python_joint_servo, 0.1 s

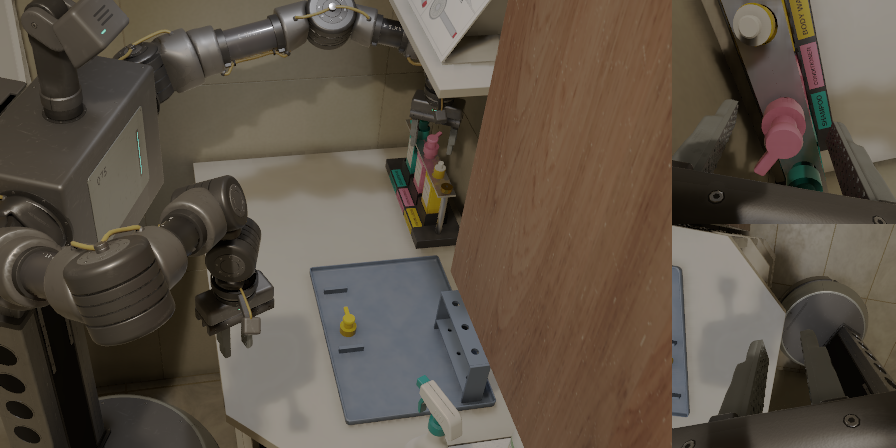R joints 127 32 -109 132 -70 24 52, 400 -204 275, 0 0 -100, -68 -73 0, 28. L joints 107 36 -135 44 -74 34 3, 619 539 181, 0 0 -100, -100 8 0, 72. Torso joints 774. Base. Camera 686 -1036 1327, -13 73 -67, 97 22 6
right.servo_j([2.220, 0.552, -1.906, 2.306, -1.216, 0.420, 0.913])
right.gripper.move(0.028)
left.servo_j([1.859, 0.630, -2.359, 0.776, -1.284, 0.595, 0.058])
left.gripper.move(0.072)
torso.move(0.774)
base.move(0.000, 0.000, 0.000)

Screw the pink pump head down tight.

left.servo_j([1.821, 0.624, -2.263, 0.697, -1.368, 0.545, 0.455])
